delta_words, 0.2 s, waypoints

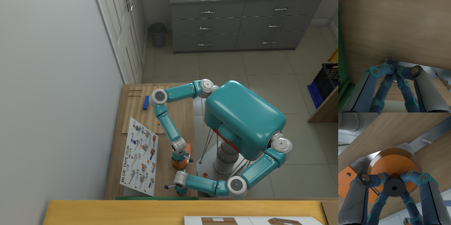R -8 1390 559, 0 100 1, -99 0 -13, 28, tips 0 -21 123, 22 0 123, 0 20 123, -20 0 123. L 0 1451 383, 0 100 0, -79 0 61, 1, tips 0 8 123, 8 0 123, 0 -6 123, -6 0 123. Camera 1476, -4 83 55, 100 5 0

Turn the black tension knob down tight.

R up 1 cw 29 close 15t500512494i484499493m500485493r516499492 L right 0 close 1t500489493i485495491m497512493r513496492
